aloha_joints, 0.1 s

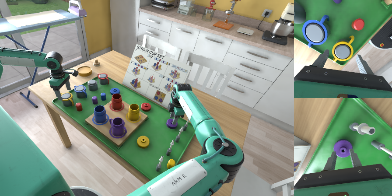R joints 91 25 -101 70 -86 80 -91, 719 -160 56, 0 0 -100, -70 -72 0, 40. L joints 115 82 -121 125 89 -83 -20, 430 415 89, 0 -1 -100, -88 -47 1, 82. Torso joints 512. Base. Camera 131 -329 721, 63 39 -67, 60 -80 10
[2.009, 1.435, -2.111, 2.176, 1.561, -1.449, -0.351, 0.74, 1.593, 0.438, -1.766, 1.224, -1.496, 1.401, -1.593, 0.36, 0.512, 0.000, 0.000, 0.000]

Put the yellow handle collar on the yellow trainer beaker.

[2.009, 1.434, -2.111, 2.176, 1.561, -1.448, -0.350, 0.74, 1.593, 0.438, -1.766, 1.224, -1.496, 1.401, -1.594, 0.36, 0.512, 0.000, 0.000, 0.000]
